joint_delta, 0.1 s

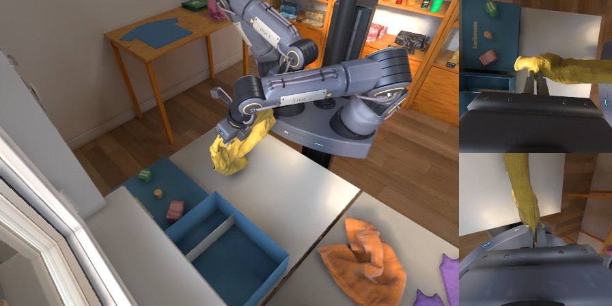R joints -2 23 55 117 -33 95 86, 260 -113 243, -10 -40 -91, -21 -89 41, 4. L joints -17 54 33 62 -22 72 -56, 500 -139 245, -9 -40 -91, -97 23 -1, 5. Torso joints 505. Base. Camera 977 216 814, -55 -41 -72, -54 84 -6

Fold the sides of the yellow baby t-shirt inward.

R470549483499477476543498 L533500508530484485490498
